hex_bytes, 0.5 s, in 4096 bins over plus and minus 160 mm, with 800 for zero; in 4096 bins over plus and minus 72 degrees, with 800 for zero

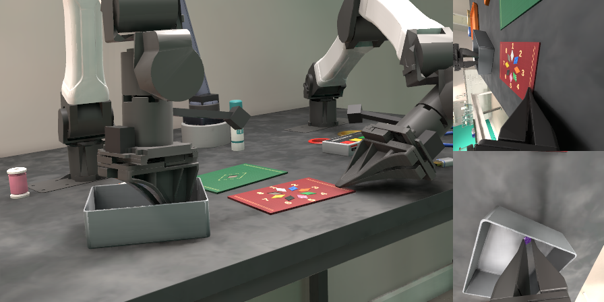R -70 220 678, -5 100 -8, 72 -2 -70, 11. L 155 226 811, -75 57 -33, 52 82 23, 0. Camera 236, -1 21 98, 100 5 0

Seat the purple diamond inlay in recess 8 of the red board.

7BE78F6327C97D85A8FD6800800800800800800FFF
